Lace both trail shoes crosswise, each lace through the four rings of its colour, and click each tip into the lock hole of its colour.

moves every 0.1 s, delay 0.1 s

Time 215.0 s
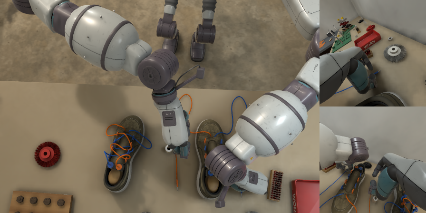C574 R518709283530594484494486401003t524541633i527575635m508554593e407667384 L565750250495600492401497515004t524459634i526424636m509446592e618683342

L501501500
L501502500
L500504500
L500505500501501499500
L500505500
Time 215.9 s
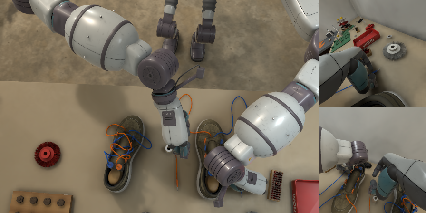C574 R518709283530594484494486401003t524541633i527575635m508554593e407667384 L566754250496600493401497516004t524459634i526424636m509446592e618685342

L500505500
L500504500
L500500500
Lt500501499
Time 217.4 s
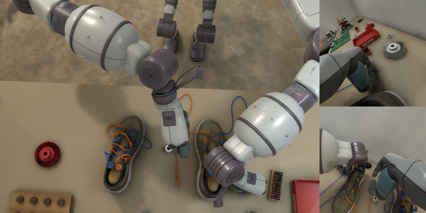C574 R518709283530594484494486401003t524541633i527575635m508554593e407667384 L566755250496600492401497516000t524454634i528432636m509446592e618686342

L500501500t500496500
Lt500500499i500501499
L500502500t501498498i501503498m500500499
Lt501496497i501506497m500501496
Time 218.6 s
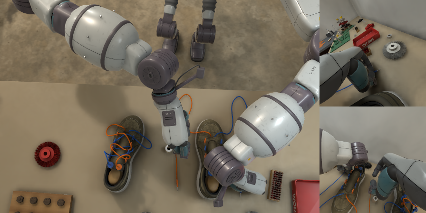C574 R518709283530594484494486401003t524541633i527575635m508554593e407667384 L566755250496600492401497516000t524453633i528434636m509446584e618686342

L500500500t501493497i502507496m500499497
L500496500t501491496i502509495m500499498
L500490500m500498498
L500482500
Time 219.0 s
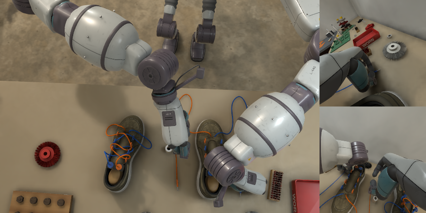C574 R518709283530594484494486401003t524541633i527575635m508554593e407667384 L566754250496600493401497516000t525452633i528434636m509445580e618685342

L500475502499502501500
L501470505499506501500e512482506
L504471512498512502500
L506476520496520503500
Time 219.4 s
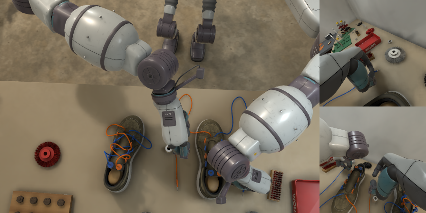C574 R518709283530594484494486401003t524541633i527575635m508554593e407667384 L566743251495599491402497522000t525452633i528434636m509444579e621680343

L509482527495526504500
L510483530495529505500e562494531
R502501500 L509486530495530505500e558497534
R504503501500501501500 L506488529496530505500e554502535
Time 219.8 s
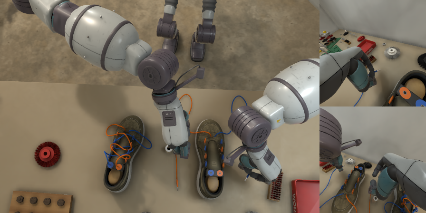C574 R518709283530594484494486401003t524541633i527575635m508554593e407667384 L569734263485598488419495558000t525452633i528434636m509444579e644676354

R510508503499502503500 L502492526499530505500e546508532
R520514505498503506500 L496497522502530505500e534509525
R527521507498504508500 L491503520505530505500e525510519
R532522507497504508500 L489504518506530505500e518509514
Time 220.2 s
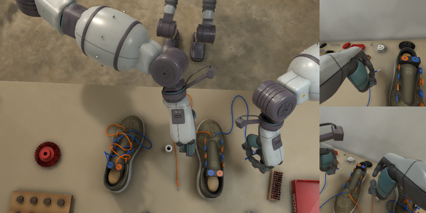C574 R524714284524595482491483402003t524541633i527575635m508554593e411667381 L568732274476597496452491587000t525452633i528434636m509444579e662678367

R532525508497504508500 L488505517507530505500e513509510
R530523507497504508500 L487505516506528504500e508508506
R525521505498504507500 L485506513505523503500e502506501
R519518502499503505500 L484508508504515503500
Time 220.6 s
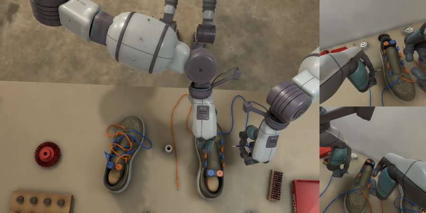C574 R535723287513596477488478403003t524541633i527575635m508554593e425665373 L563733282474595514489482598000t525452633i528434636m509444579e668681371

R512514500 L485507504502507502500
R506511499 L489508503
R503504499 L492503501
R501501500
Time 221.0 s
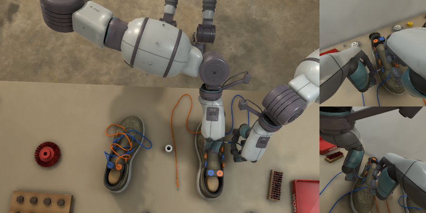C574 R541729287508597476486477404003t524541633i527575635m508554593e433666368 L557736285474594521503479598000t525452633i528434636m509444579e666683369

L500500500
hold
hold
hold
hold
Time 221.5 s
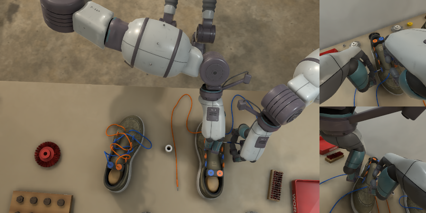C574 R541729287508597476486477404003t524541633i527575635m508554593e433666368 L557737285474594521503479598000t525452633i528434636m509444579e666683369

hold
R500502500499499498500 L500499500500501497500
R500504499498499496500 L498498500500501494500
R500506499498498494500 L495498500500501491500
R501507499499498494500 L493498501501501491500
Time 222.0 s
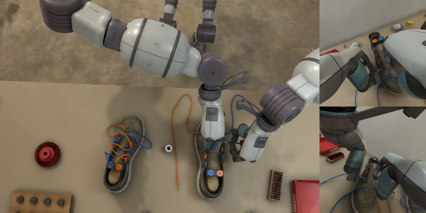C574 R541730287511596474486476404003t524541633i527575635m508554593e431668369 L557736285478595521503479598000t525452633i528434636m509444579e665682368

R502507498499499496500 L491499501501500494500
R505508497 L490500501500500497500
R507508497 L491500500e492495494
R506507498 L493500500e494495496
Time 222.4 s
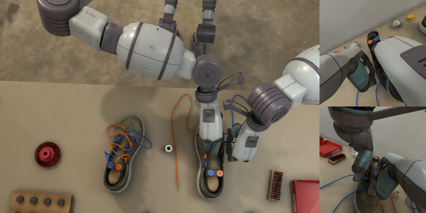C574 R542733286517595474487476404003t524541633i527575635m508554593e430672368 L554736285487597522501478598000t525452633i528434636m509444579e659679363

R503505498 L495499500
R502502499
R502502500
hold
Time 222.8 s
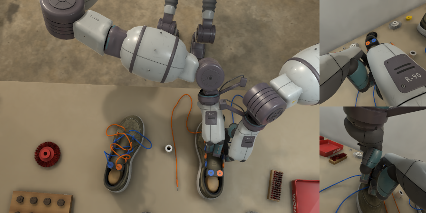C574 R545736285517595473487475404003t524541633i527575635m508554593e431674367 L551736285487597522501478598000t525452633i528434636m509444579e657678362

hold
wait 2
Rt500501500i500499500
Rt500505500i500496500
hold
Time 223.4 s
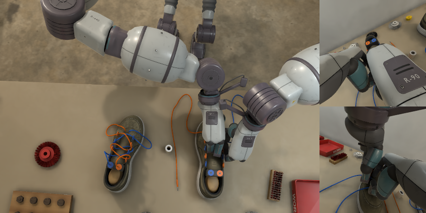C574 R545736285517595473487475404003t524541633i527575635m508554593e431674367 L551736285487597522501478598000t525452633i528434636m509444579e657678362

Rt500504500i501495500
Rt500503500i501495500
Rt500503500
Rt500503500i500495500
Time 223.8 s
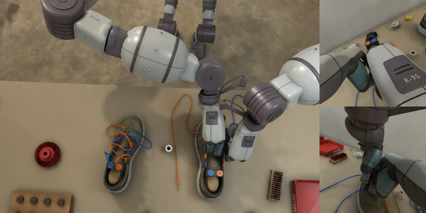C574 R545736285517595473487475404000t524546633i527571635m508554593e432674367 L551736285487597522501478598000t525452633i528434636m509444579e657678362

Rt500504500i500496500
Rt500499500i500499500
Rt500503498i500497498m500500499
Rt501504498i501496498m500500497
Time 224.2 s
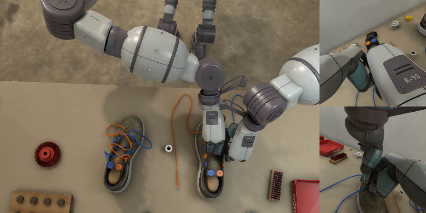C574 R545736285517595473487475404000t524549634i528566636m508554593e432674367 L551736285487597522501478598000t525452633i528434636m509444579e657678362

Rm500500496
Rm500500496
Rm500500497 Lt501493497i501508495
Rm500500498 Lt500497499i500503498
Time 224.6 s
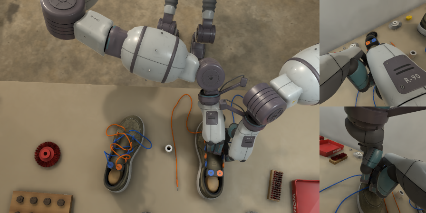C574 R545736285517595473487475404000t524549633i528566635m508554590e431674367 L551736285487597522501478598000t525452633i528434636m509444579e657678362

Lt500501500i500499500
hold
Lt500501500
Rt500504498i500496498m500500498 Lt500502500i500499500
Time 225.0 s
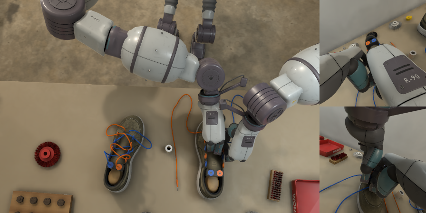C574 R545736285517595473487475404000t524549633i528566636m509554587e431674367 L551736285487597522501478598000t524453633i528433636m509444579e657678362

Lt500503500i500497500
Rt501506497i501495497m500500497 Lt500507500i499492500m500501503
Lt500505500m500501508
Rt501507497i501494497m500501497 Lt500502500m500502509
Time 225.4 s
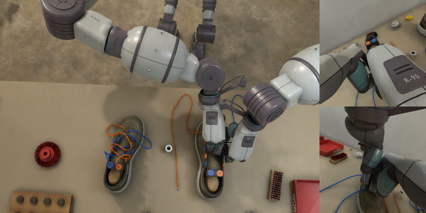C574 R545736285517595473487475404000t524549633i528566636m509554585e432674367 L551736285487597522501478598001t524458633i528428636m509445580e657678362

Li499498500m500501509
Rt501508496i501493496m500501497 Lm500500506
Ri501492495 Lm500499504
L501499500
